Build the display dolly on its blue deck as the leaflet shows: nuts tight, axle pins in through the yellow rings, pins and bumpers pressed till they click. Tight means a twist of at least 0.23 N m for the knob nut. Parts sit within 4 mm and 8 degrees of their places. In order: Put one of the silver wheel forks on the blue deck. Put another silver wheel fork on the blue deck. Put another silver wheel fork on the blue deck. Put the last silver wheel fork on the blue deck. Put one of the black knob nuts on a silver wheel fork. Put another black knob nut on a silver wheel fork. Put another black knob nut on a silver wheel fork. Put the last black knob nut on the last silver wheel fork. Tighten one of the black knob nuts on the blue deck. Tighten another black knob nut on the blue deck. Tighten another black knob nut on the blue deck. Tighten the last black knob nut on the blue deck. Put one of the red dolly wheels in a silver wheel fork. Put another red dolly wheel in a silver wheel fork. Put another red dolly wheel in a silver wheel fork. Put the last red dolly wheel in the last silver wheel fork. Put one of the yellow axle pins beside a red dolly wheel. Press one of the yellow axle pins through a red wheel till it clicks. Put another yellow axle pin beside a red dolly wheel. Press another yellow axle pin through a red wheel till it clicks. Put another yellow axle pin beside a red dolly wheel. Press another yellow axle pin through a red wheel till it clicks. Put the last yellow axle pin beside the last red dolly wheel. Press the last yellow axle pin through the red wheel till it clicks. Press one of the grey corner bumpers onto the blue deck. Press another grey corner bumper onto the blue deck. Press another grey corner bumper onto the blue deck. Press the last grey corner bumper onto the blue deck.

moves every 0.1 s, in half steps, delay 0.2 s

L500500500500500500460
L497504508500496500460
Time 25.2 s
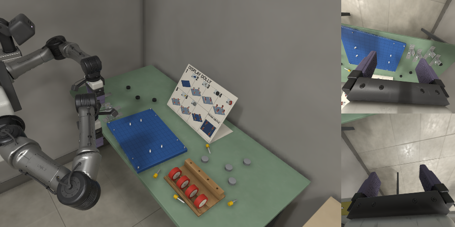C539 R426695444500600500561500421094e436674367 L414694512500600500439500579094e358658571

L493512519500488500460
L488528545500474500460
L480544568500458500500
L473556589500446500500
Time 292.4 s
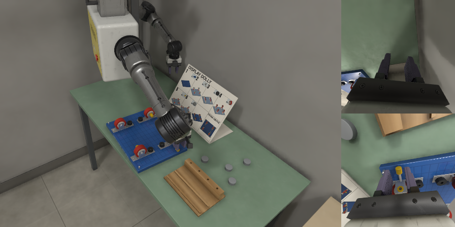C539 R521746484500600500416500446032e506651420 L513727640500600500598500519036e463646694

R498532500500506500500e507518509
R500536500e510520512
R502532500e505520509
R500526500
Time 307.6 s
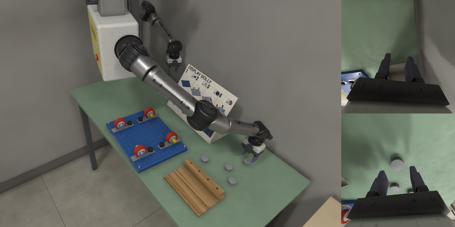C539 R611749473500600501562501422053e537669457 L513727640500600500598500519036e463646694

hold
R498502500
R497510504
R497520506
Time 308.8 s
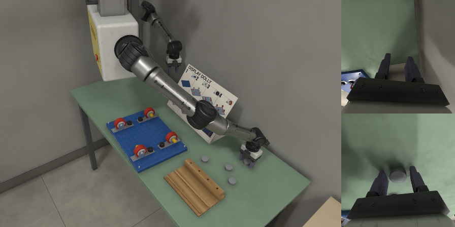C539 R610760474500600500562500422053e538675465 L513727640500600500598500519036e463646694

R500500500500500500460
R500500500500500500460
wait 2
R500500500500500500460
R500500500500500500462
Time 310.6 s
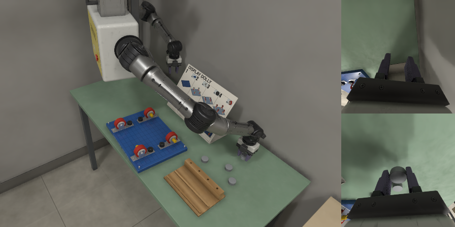C539 R602749476500600499569499428037e535668452 L513727639500600500598500519036e463646694

R377474529502458502500
R377478529500458502500
R377478527500458502500
R377478527502458502500
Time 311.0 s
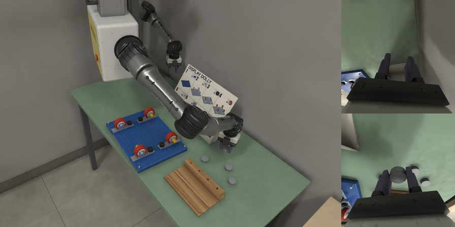C539 R577743482501600500587499451037e524660435 L513727639500600500598500519036e463646694

R377478527502460502500
R375482529500458502500
R377488529500458500500
R391508525500464500500
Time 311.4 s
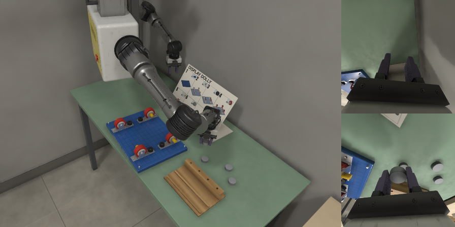C539 R551738488500600500598499479037e516653426 L513727639500600500598500519036e463646694

R416530521500472502500
R450542513500482502500
R481538505e507520511
R496526499e507508507
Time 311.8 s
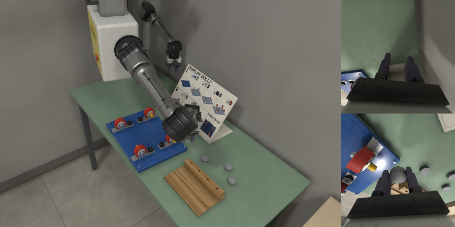C539 R530741493500600499600500504037e512653424 L513727639500600500598500519036e463646694

hold
hold
R500500502
R500508502
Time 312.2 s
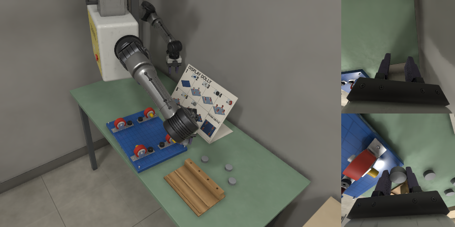C539 R529746493500600499600500505037e513656426 L513727639500600500598500519036e463646694

R500516500502498500500
R500522500
R500522500500500500500
R500522500
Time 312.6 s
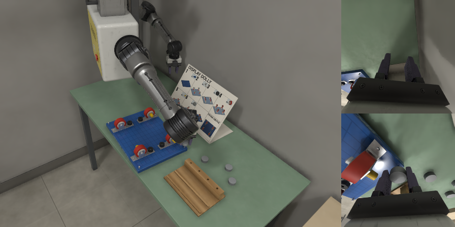C539 R529749493500600500600500506037e514657426 L513727639500600500598500519036e463646694

R500518500
R500510500
hold
hold
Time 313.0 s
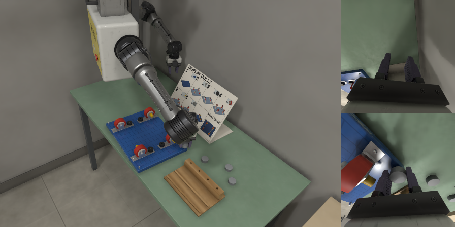C539 R529752493500600500600500505037e514659427 L513727639500600500598500519036e463646694

hold
R500504500
R500510500
R500514500
R500514500
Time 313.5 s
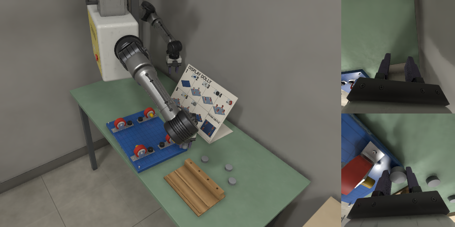C539 R529753493500600500600500505037e514660427 L513727639500600500598500519036e463646694

R500512500
R500516500
hold
hold
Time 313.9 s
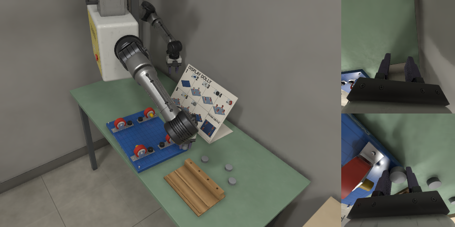C539 R529754493500600500600500505037e514661428 L513727639500600500598500519036e463646694

R500510500
R500506500
R500500500
R500496500
hold
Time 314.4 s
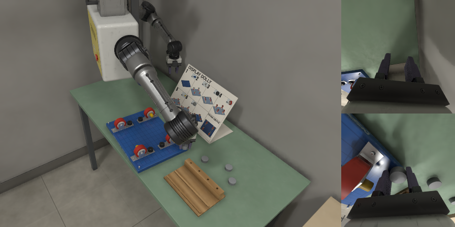C539 R529754493500600500600500506037e514661428 L513727639500600500598500519036e463646694

hold
R500494500500500500511
hold
hold
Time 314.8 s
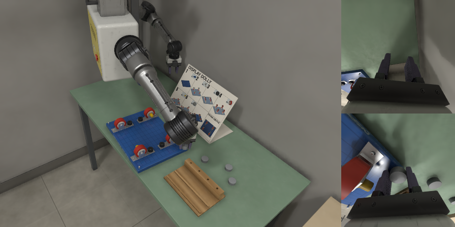C539 R529754493500600500600500505037e514661428 L513727640500600500598500519036e463646694

hold
R500496500
hold
hold
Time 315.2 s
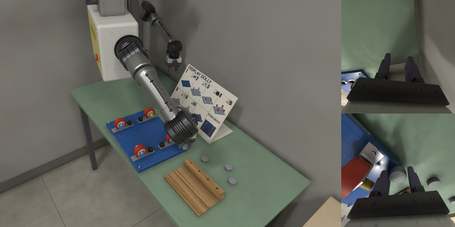C539 R529754493500600500600500506048e514660428 L513727640500600500598500519036e463646694

R500488500
R502472498500502500505
R524456487500512500500
R555448471500526500500
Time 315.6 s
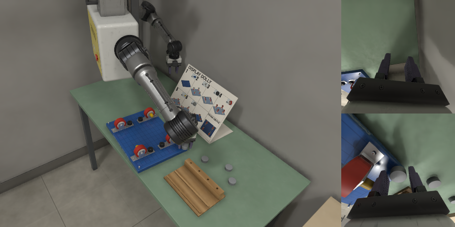C539 R529753493500600500600500505048e514660427 L513727640500600500598500519036e463646694

R585456455500540500500
R603476446500550500500
R611492443500554500500
R613498441500556500500
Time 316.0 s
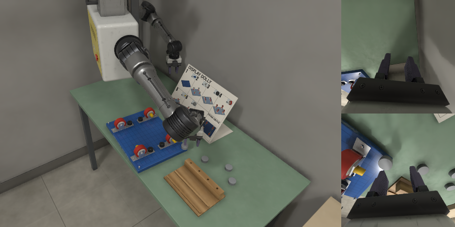C539 R542743486500600500598500483053e513651424 L513727639500600500598500519036e463646694

R613500441500556500500
R611504441500556500500
R604516446498552500500
R593530452498546498500
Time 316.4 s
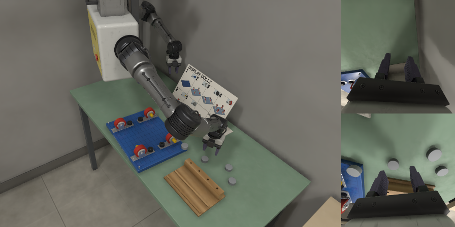C539 R563742475500600500586501449053e515652426 L513727639500600500598500519036e463646694

R563538466500530498500
R531540482500516498500e517522523
R509528493498506500500
R502512498
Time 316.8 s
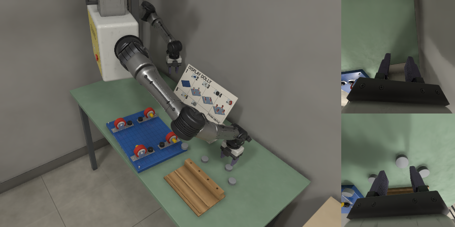C539 R583747464500600501564501423053e521659432 L513727640500600500598500519036e463646694

hold
hold
R500510500
R500520500
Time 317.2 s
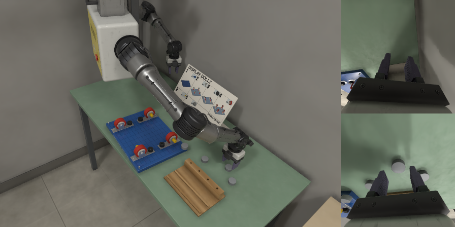C539 R584751463500600500562500422053e522660434 L513727639500600500598500519036e463646694

R500530500
R500532498
R500530500
R500524500
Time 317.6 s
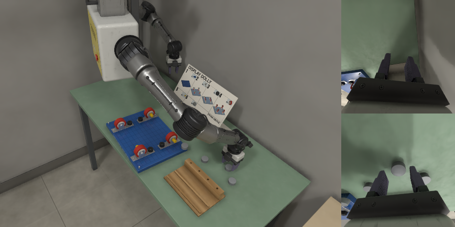C539 R584755463500600500562500422053e523663435 L513727640500600500598500519036e463646694

hold
R500504500
hold
R500500500500500500460
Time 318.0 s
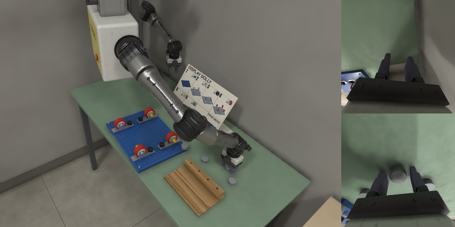C539 R584760463500600500562500422053e523666437 L513727640500600500598500519036e463646694

R500500500500500500460
R500500500500500500460
hold
R500500500500500500460
R500500500500500500462
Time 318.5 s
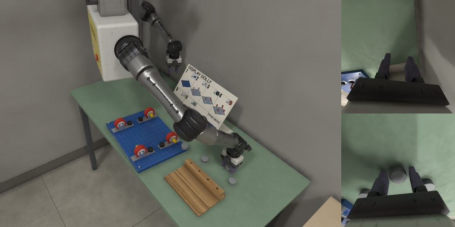C539 R584760463500600500562500422041e523666438 L513727639500600500598500519036e463646694

hold
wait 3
R500482502500498500500
R495464507500494500500
R477450523500478500500
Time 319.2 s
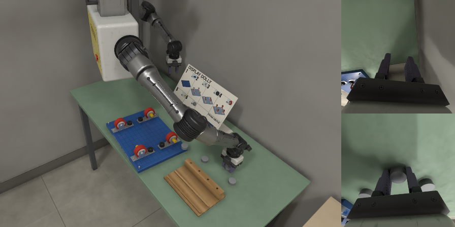C539 R584760463500600500562500422037e523666438 L513727640500600500598500519036e463646694

R453448546500458500500
R430458569500438500500
R418474583500424500500
R411484590500420502500
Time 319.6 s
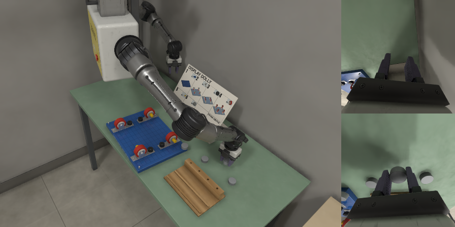C539 R579750469500600500575500433037e521659432 L513727639500600500598500519036e463646694

R409488590502418502500
R409488590502418502500e509504509
R408488592500418500500
R412488593500418500500
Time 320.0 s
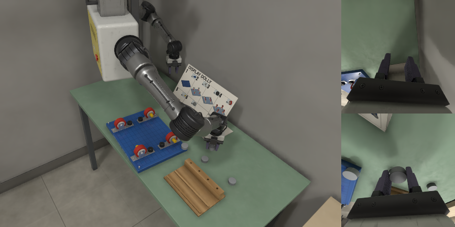C539 R561746487501600500599499486037e519658430 L513727640500600500598500519036e463646694

R411488590500418502500
R411488589500418502500
R411488590500420500500
R410488592500420500500
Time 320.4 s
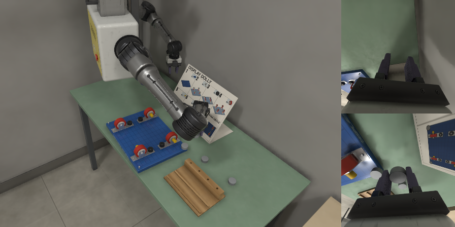C539 R541743507500600500589500546037e523662435 L513727640500600500598500519036e463646694

R410488592500418502500e540546574
R413488591500418502500e542546587
R413488589502420500500e538546600
R409486590502420500500
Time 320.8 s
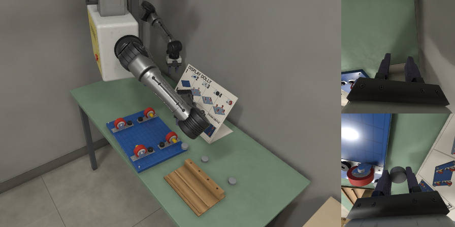C539 R522740527500600500546500589037e530672449 L513727640500600500598500519036e463646694

R409486590500418500500
R411488590500418502500
R413488591500420502500
R413494589500420500500
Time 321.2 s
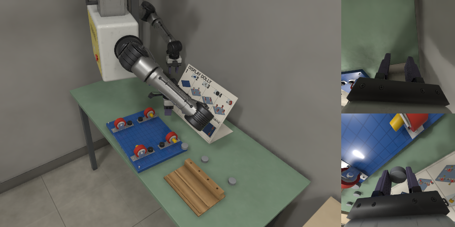C539 R502737546500600500486500599037e538682473 L513727639500600500598500519036e463646694

R416504583500424500500
R432524565500440500500
R455542544500460500500
R477544521500480502500
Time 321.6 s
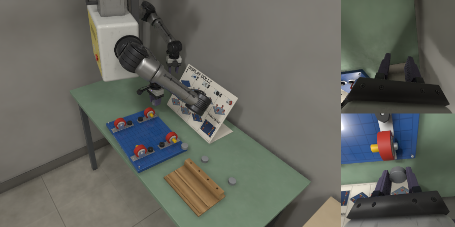C539 R482737567500600500429500570037e538688511 L513727640500600500598500519036e463646694

R493534507
R500520500502500500500
hold
R500500498500500500500
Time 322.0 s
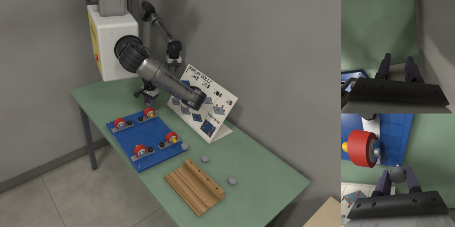C539 R477745572500600499420500560037e536690515 L513727640500600500598500519036e463646694

hold
R502500500
R502508500
R502516502
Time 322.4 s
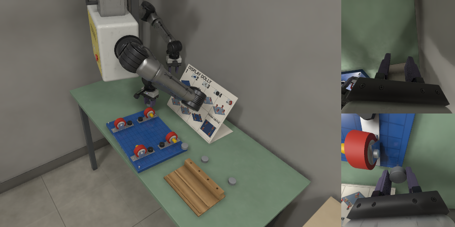C539 R478746571500600500420500560037e535691514 L513727640500600500598500519036e463646694

R502520500
R500522500
R500522500
R500518500
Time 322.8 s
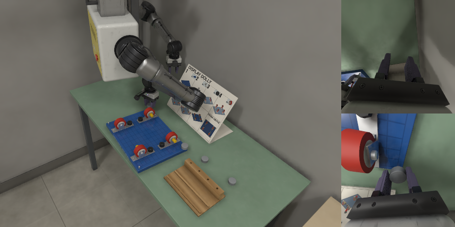C539 R478749571500600500420500560037e535691514 L513727640500600500598500519036e463646694

R500510500
hold
hold
R500500500
